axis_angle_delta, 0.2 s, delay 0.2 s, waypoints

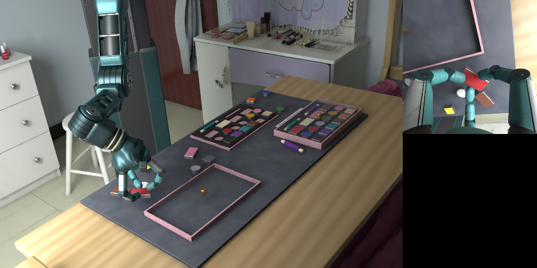R 488 -31 45, 3 15 -99, -21 -96 -16, 29, tips 0 -18 133, 22 13 137, -21 12 136. Base. Camera 1492 -46 730, -87 16 -47, 23 97 -10

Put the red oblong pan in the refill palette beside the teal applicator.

position: -5.9 5.5 1.0; rotation: -0.05 -0.04 1.00 8.9; gripper: 1.5; thumb: 0.0 0.0 0.1; index: -1.0 -0.6 -0.6; middle: 1.0 -0.6 -0.6
base: 0.0 0.0 0.0
